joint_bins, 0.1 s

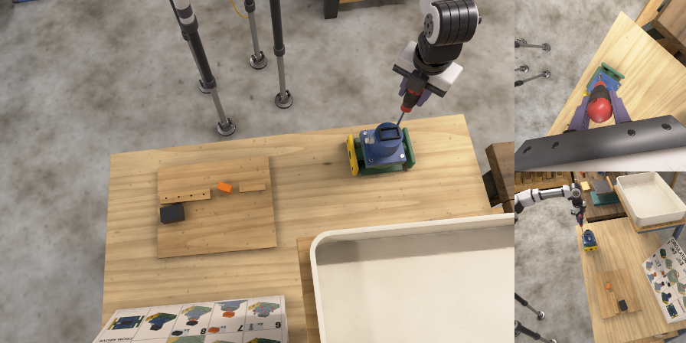R joints -58 110 94 81 70 89 -137, 797 171 237, 1 1 -100, 90 43 1, 33. Torso joints 670. Base. Camera 1072 -254 995, -34 6 -94, 43 90 -9

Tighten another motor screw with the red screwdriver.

128 128 128 128 128 128 127 55 128 128 128 128
